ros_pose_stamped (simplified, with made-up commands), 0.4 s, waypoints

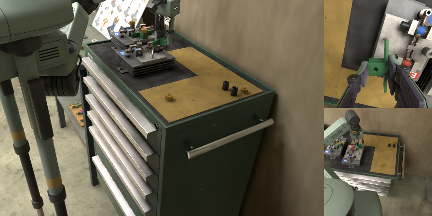R 630 -40 126, 1 0 -100, -11 99 0, 32. Base. Camera -111 -817 545, 57 60 -56, 74 -67 5
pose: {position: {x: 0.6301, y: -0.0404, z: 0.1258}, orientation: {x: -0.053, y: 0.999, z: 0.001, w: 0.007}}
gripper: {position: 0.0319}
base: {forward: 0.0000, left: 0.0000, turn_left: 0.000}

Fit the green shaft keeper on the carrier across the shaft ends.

pose: {position: {x: 0.5866, y: -0.0257, z: 0.1217}, orientation: {x: 0.089, y: 0.996, z: 0.000, w: -0.001}}
gripper: {position: 0.0201}
base: {forward: -0.0001, left: 0.0000, turn_left: 0.000}
